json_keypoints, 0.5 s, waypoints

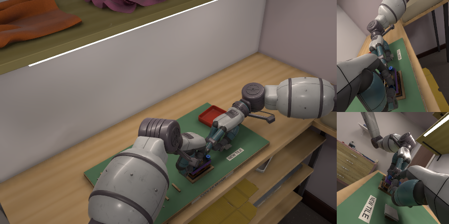R 620 -94 25, -1 61 -80, 1 80 61, 0, tips 44 95 117, 40 136 150, 8 49 80. L 587 35 63, 0 0 -100, -24 97 0, 0, tips 23 -46 132, 27 -72 136, 9 -56 79. Base. Camera 135 471 799, 61 -48 -63, -64 -77 -3
{"right": {"points": [620.5, -166.3, 120.3, 619.8, -101.6, 18.8, 620.0, -85.7, 30.9], "thumb": [44.2, 95.2, 116.9], "index": [40.4, 135.8, 149.7], "middle": [7.5, 49.4, 80.2]}, "left": {"points": [587.2, 34.2, 183.5, 585.0, 44.3, 63.5, 589.8, 24.9, 63.4], "thumb": [23.3, -45.8, 132.1], "index": [27.2, -72.1, 135.6], "middle": [8.9, -55.8, 78.9]}, "base": [0.0, 0.0, 0.000]}

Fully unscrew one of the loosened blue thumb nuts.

{"right": {"points": [620.5, -163.5, 111.3, 620.3, -103.1, 7.1, 620.2, -86.7, 18.6], "thumb": [44.1, 95.4, 116.7], "index": [37.4, 109.8, 154.7], "middle": [7.5, 49.5, 80.1]}, "left": {"points": [589.3, 37.5, 183.4, 581.9, 45.7, 63.5, 595.9, 30.5, 63.4], "thumb": [27.2, -61.6, 123.1], "index": [30.8, -53.7, 124.5], "middle": [8.9, -55.8, 78.8]}, "base": [0.0, 0.1, 0.000]}
